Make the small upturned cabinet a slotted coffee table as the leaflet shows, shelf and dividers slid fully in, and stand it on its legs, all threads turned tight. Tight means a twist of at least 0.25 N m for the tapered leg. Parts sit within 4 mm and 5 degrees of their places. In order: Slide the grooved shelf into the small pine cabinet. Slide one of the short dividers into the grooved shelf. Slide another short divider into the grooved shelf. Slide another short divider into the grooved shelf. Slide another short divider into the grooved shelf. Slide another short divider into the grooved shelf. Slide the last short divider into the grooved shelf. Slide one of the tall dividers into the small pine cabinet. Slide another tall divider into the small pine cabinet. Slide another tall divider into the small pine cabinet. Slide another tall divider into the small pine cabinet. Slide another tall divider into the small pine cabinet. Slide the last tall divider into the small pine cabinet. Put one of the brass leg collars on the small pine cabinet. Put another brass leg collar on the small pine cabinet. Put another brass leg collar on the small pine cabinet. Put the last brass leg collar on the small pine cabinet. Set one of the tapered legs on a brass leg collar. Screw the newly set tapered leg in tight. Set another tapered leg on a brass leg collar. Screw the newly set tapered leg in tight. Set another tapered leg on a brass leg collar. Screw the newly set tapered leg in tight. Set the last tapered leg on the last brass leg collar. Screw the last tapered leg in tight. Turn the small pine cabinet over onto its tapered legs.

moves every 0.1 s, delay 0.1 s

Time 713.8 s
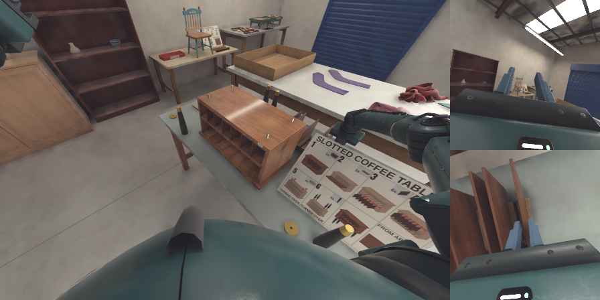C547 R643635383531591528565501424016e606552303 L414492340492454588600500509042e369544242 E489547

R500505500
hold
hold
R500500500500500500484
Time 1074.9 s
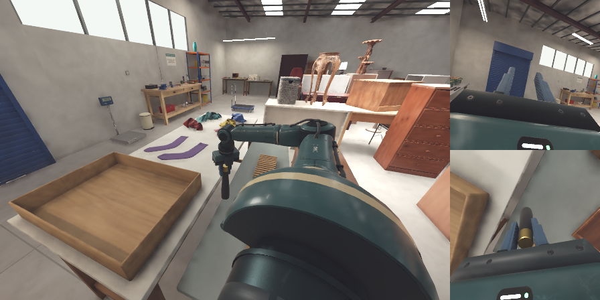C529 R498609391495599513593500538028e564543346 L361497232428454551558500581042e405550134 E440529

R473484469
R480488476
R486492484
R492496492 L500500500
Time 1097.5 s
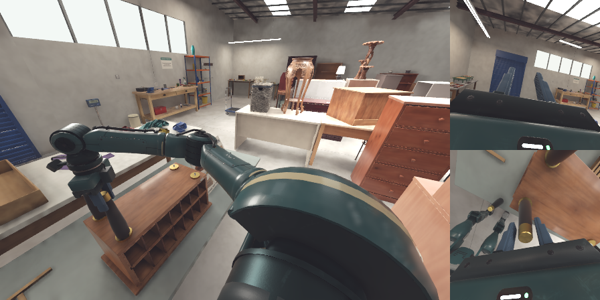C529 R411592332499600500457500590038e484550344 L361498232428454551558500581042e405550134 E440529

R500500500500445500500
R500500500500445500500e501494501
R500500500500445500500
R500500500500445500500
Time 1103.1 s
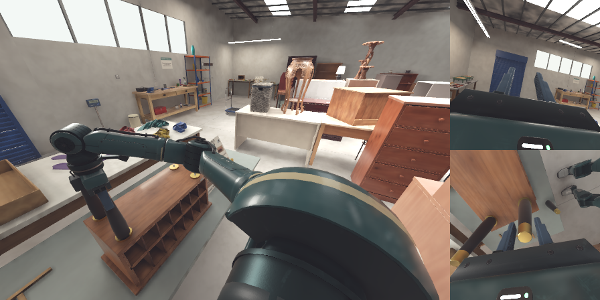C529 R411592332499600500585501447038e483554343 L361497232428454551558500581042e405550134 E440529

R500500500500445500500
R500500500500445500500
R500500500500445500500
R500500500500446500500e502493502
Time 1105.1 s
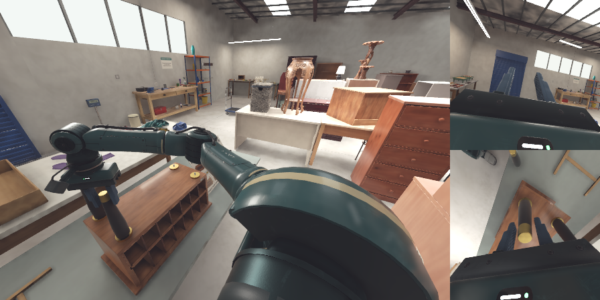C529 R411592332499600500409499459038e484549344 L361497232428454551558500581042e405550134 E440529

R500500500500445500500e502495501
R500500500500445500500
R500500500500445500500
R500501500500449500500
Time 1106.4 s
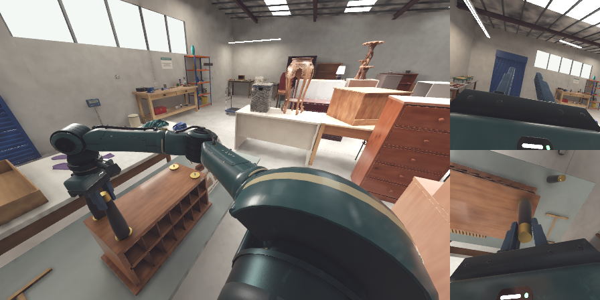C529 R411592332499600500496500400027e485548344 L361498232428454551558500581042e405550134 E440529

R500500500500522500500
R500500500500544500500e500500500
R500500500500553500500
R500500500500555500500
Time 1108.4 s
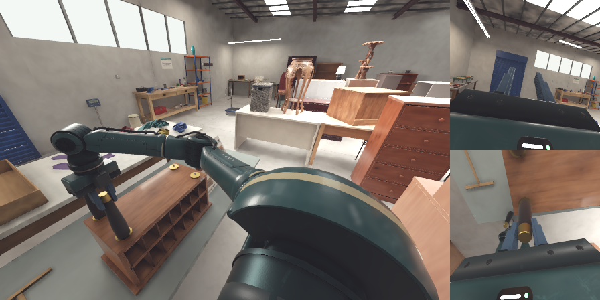C529 R411592332499600499559501581026e484552344 L361498232428454551558500581042e405550134 E440529

R500500500500555500500
R500500500500555500500
R500500500500555500500e500500500
R500500500500555500500
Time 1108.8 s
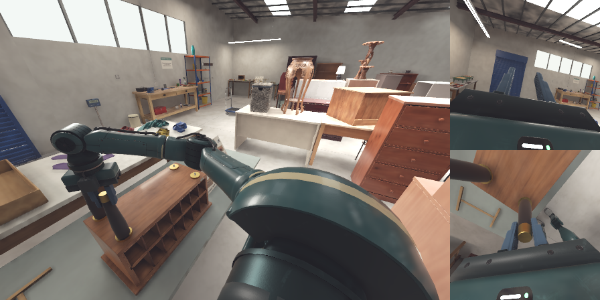C529 R411592332499600499599501511026e484553343 L361497232428454551558500581042e405550134 E440529

R500500500500555500500
R500500500500555500500
R500500500500554500500
R500500500500551500500
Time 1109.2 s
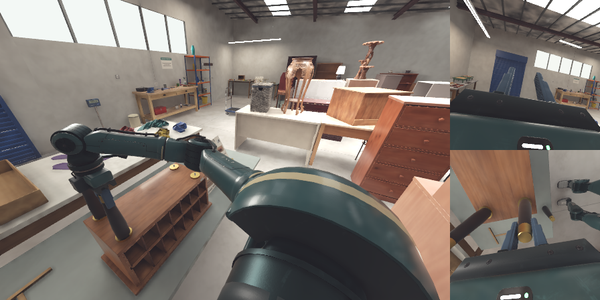C529 R411592332499600500576501435026e484555343 L361497232428454551558500581042e405550134 E440529

R500500500500532500500
R500500500500512500500
hold
hold
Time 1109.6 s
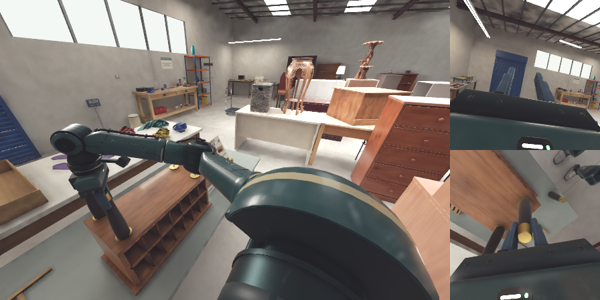C529 R411592332499600500545500411026e483556342 L361497232428454551558500581042e405550134 E440529

R500500500500477500512e502494502
R500500500500454500500
R500500500500445500500
R500500500500445500500
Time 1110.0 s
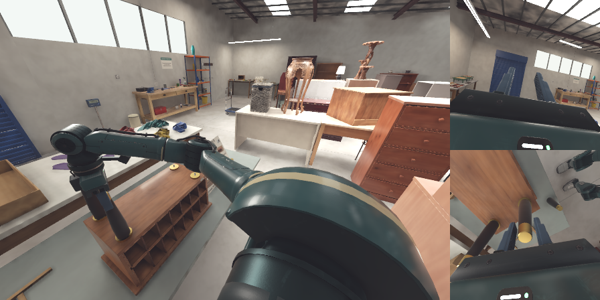C529 R411593332499600500578501438038e484555343 L361498232428454551558500581042e405550134 E440529

R500499500500445500500
R500500500500445500500
R500500500500445500500e500495501
R500500500500445500500
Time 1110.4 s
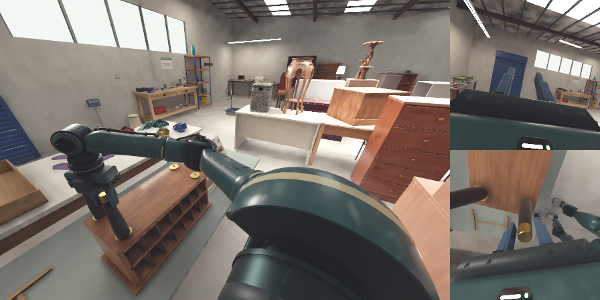C529 R411593332499600500599501516038e484553343 L361498232428454551558500581042e405550134 E440529

R500500500500445500500
R500501500500445500500
R500500500500445500500e500495501
R500500500500445500500
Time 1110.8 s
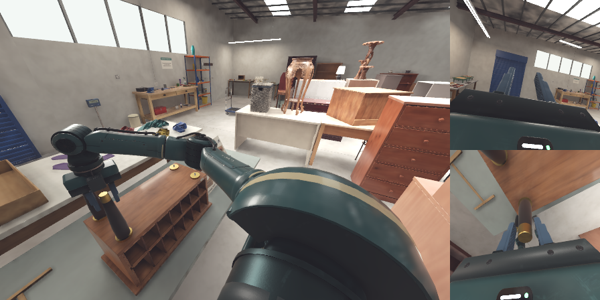C529 R411593332499600499555501583038e484552344 L361498232428454551558500581042e405550134 E440529

R500499500500445500500
R500500500500445500500
R500500500500445500500e501494501
R500500500500445500500
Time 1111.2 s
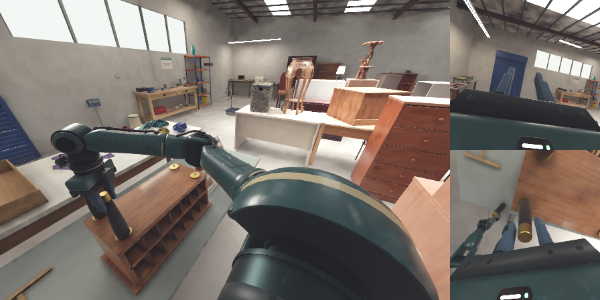C529 R411592332499600499476501597038e484550344 L361497232428454551558500581042e405550134 E440529

R500500500501445500500
R500500500501445500500
R500500500500445500500
R500500500500446500500
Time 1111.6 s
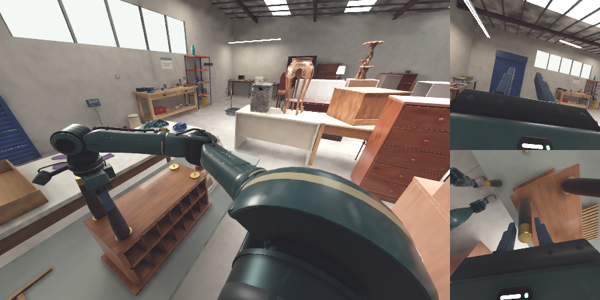C529 R411592332499600500412499548038e484550344 L361498232428454551558500581042e405550134 E440529

R500500500500445500500e502497501
R500500500500445500500
R500500500500445500500
R500500500500445500500
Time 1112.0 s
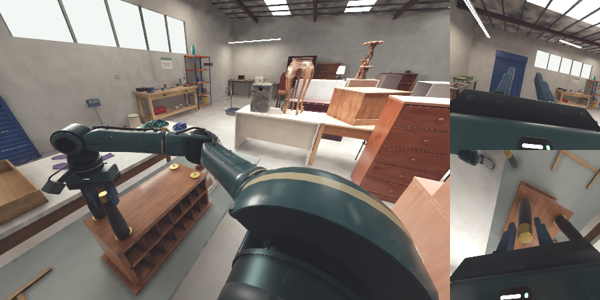C529 R411592332499600499405499468038e484549344 L361497232428454551558500581042e405550134 E440529

R500500500500445500500e502495501
R500500500500445500500
R500499500500445500500
R500500500500449500500
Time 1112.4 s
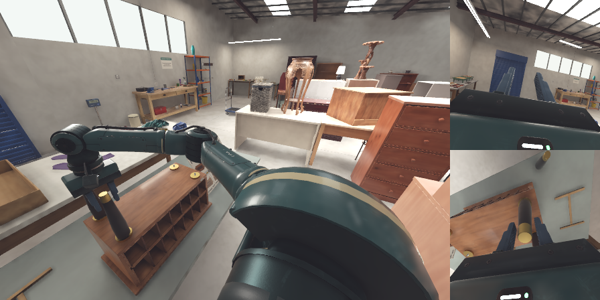C529 R411592332499600500459499409038e485548344 L361498232428454551558500581042e405550134 E440529

R500500500500468500500
hold
R500500500500498500500
hold
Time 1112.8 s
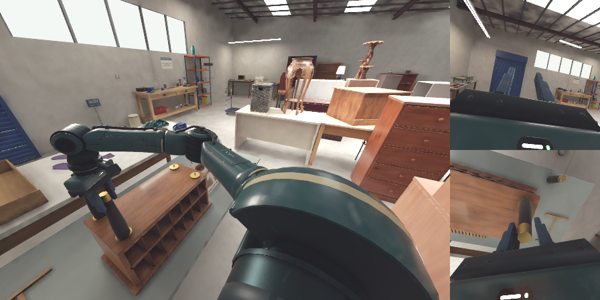C529 R411592332499600500497500400038e485548344 L361498232428454551558500581042e405550134 E440529

hold
R500500500500501500462
hold
hold
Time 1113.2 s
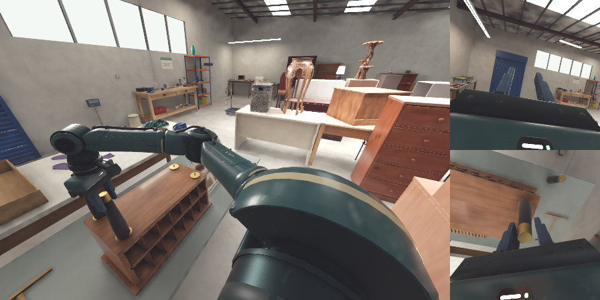C529 R411592332499600500497500400031e485548344 L361498232428454551558500581042e405550134 E440529

hold
R500500500500503500500
R500500500500522500500
R500500500500544500500
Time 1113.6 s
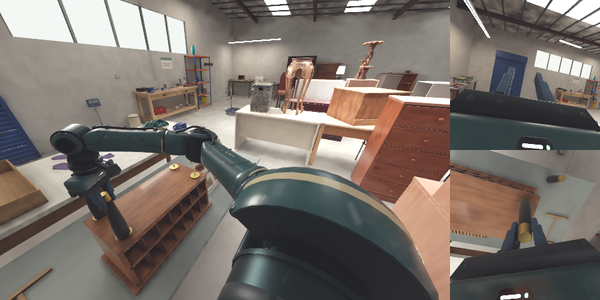C529 R411592332499600500491500400027e485548344 L361498232428454551558500581042e405550134 E440529

R500500500500554500500e500500500
R500500500500554500500
R500500500500554501500
R500500500500555501500
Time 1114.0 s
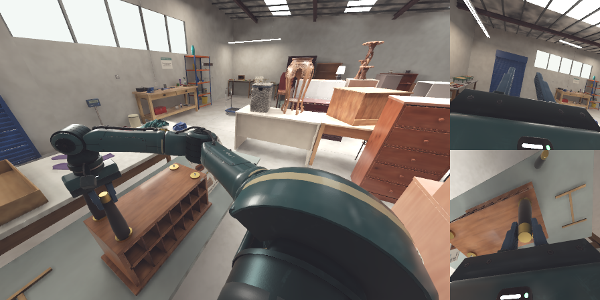C529 R411593332499600500423499436027e485549344 L361498232428454551558500581042e405550134 E440529

R500500500500556500500e500500500
R500500500499556500500
R500500500500555500500
R500500500500555500500
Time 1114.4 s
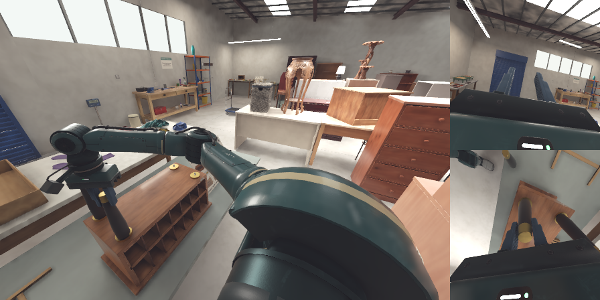C529 R411592332499600499401499513027e484549344 L361497232428454551558500581042e405550134 E440529

R500500500500555500500e500500500
R500500500500555500500
R500500500500555500500
R500500500500555500500
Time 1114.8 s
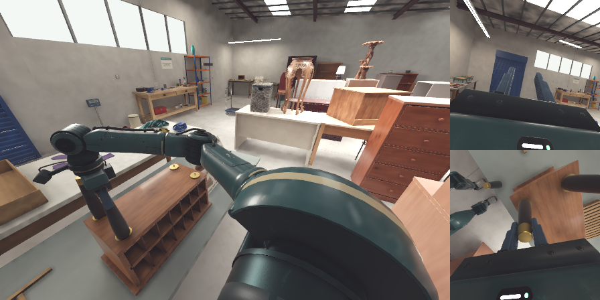C529 R411592332499600500443500582027e484550344 L361497232428454551558500581042e405550134 E440529

R500500500500555500500
R500500500500555500500e500500500
R500500500500555500500
R500500500500555500500
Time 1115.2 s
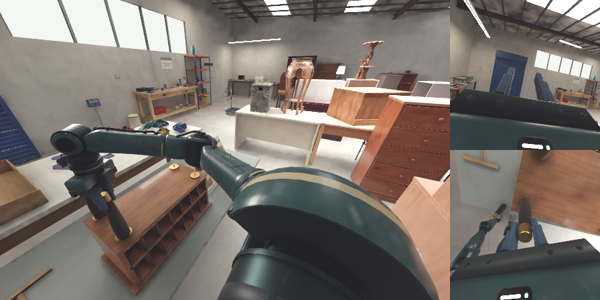C529 R411593332499600499522501598027e484551344 L361498232428454551558500581042e405550134 E440529

R500500500500555500500
R500500500500555500500
R500500500500555500500e500501500
R500500500500555500500
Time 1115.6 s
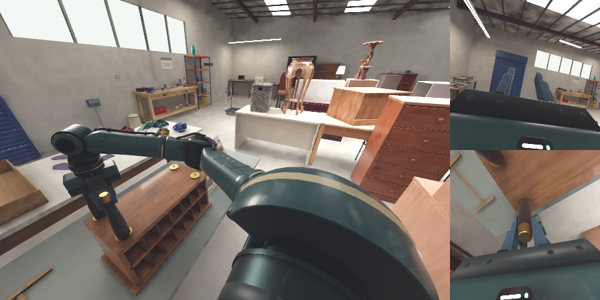C529 R411593332499600499586501550027e484553343 L361498232428454551558500581042e405550134 E440529

R500500500500555500500
R500500500500555500500
R500500500500555500500e501502500
R500500500500555500500
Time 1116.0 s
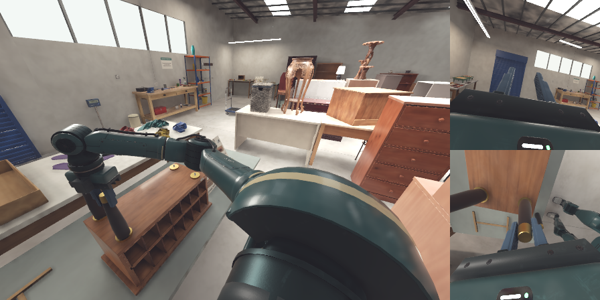C529 R411593332499600499595501470027e484554343 L361498232428454551558500581042e405550134 E440529

R500500500500555500500
R500500500500552500500
R500500500500532500500
R500500500500511500500
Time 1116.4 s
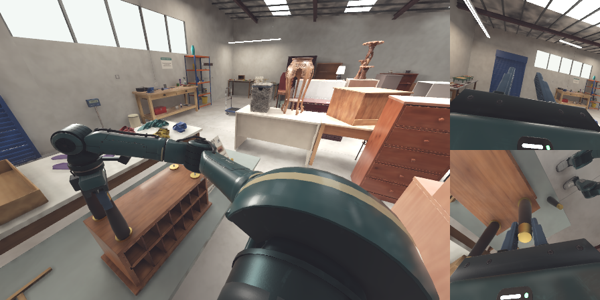C529 R411592332499600500549500413027e483556343 L361497232428454551558500581042e405550134 E440529

R500500500500502500500
hold
R500500500500496500511
R500500500500477500500
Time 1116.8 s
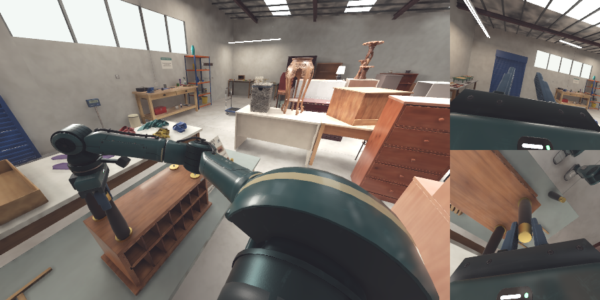C529 R411592332499600500546500411028e483556343 L361497232428454551558500581042e405550134 E440529

R500500500500457500500e502494502
R500500500500447500500
R500500500500445500500
R500500500500445500500
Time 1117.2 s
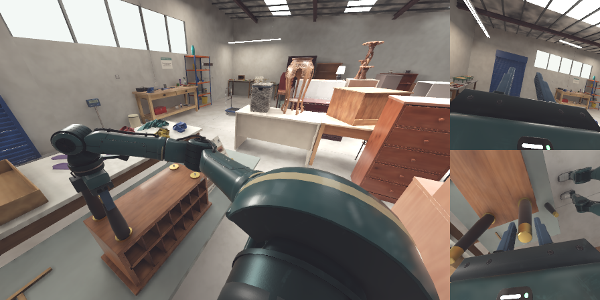C529 R411593332499600500590501456038e484554343 L361497232428454551558500581042e405550134 E440529

R500500500500445500500
R500500500500445500500e500495501
R500500500500446500500
R500500500500445500500
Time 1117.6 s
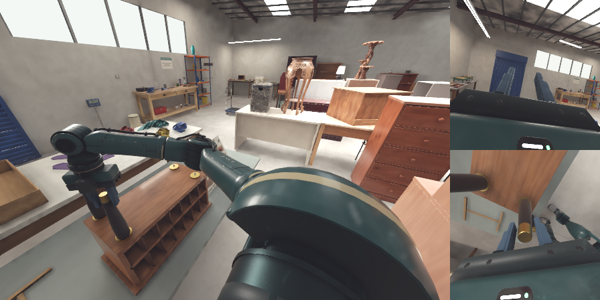C529 R411592332499600500593501536038e484553343 L361497232428454551558500581042e405550134 E440529

R500500500500445500500
R500500500500445500500e500494501
R500500500500445500500
R500500500500445500500
